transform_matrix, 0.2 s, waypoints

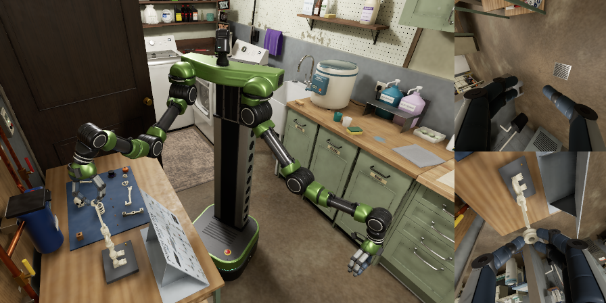R 787 -71 388, 17 37 -91, -68 71 16, 15, tips 0 -17 145, 12 18 147, -12 13 146. L 329 834 102, 60 -17 -78, -65 46 -60, 40, tips 0 29 146, 12 -28 147, -12 -28 147. Base. Camera 1125 692 1069, -71 -43 -55, -52 85 2
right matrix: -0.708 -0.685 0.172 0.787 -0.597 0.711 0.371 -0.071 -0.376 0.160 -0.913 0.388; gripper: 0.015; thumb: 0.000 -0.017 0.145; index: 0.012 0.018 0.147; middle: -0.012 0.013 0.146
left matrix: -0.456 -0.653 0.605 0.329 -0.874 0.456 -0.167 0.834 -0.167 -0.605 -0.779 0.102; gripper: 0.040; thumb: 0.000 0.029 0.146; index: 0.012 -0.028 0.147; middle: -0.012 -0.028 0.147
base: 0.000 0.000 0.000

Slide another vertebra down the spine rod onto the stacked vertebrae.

right matrix: -0.709 -0.685 0.172 0.787 -0.597 0.711 0.371 -0.072 -0.376 0.161 -0.913 0.381; gripper: 0.000; thumb: 0.000 -0.015 0.144; index: 0.012 0.012 0.145
left matrix: -0.456 -0.653 0.605 0.329 -0.874 0.456 -0.167 0.834 -0.167 -0.605 -0.778 0.102; thumb: 0.000 0.028 0.146; middle: -0.012 -0.027 0.147
